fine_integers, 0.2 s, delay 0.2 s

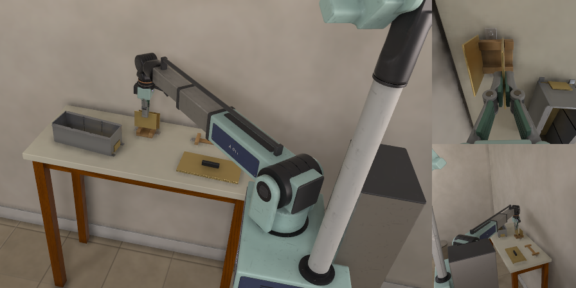R 602 -571 106, 0 0 -100, -1 100 0, 2. Base. Camera 193 886 1050, 6 -81 -58, -98 -15 11
60234,-57059,10648,-79,31372,17,182,0,0,0

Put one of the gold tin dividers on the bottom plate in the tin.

64328,-54084,16290,-5654,30858,21,0,5,-1,0
